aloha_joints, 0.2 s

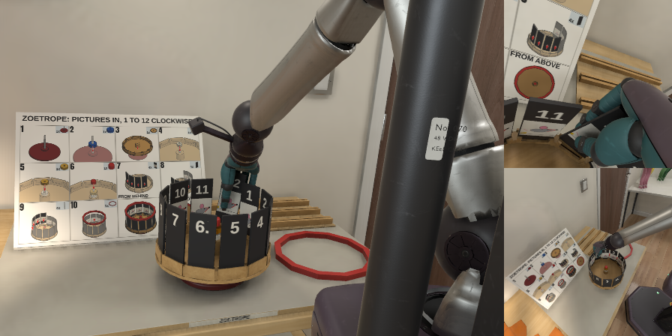R joints -39 30 -3 103 -54 21 90, 523 300 127, 2 15 -99, 100 -6 1, 0, tips 15 38 125, 21 54 126, 4 53 124, -13 49 122, -28 50 109. Torso joints 667. Base. Camera -407 314 460, 96 -7 -26, -5 -100 8
[-0.682, 0.517, -0.045, 1.800, -0.935, 0.360, 1.577, 0.00, 0.015, 0.038, 0.125, 0.021, 0.054, 0.126, 0.004, 0.053, 0.124, -0.013, 0.049, 0.122, -0.028, 0.050, 0.109, 0.667, 0.000, 0.000, 0.000]

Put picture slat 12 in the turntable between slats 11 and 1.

[-0.706, 0.518, -0.071, 1.809, -0.949, 0.367, 1.617, 0.00, 0.014, 0.047, 0.122, 0.020, 0.048, 0.124, 0.004, 0.053, 0.124, -0.012, 0.048, 0.122, -0.028, 0.050, 0.109, 0.667, 0.000, 0.000, 0.000]
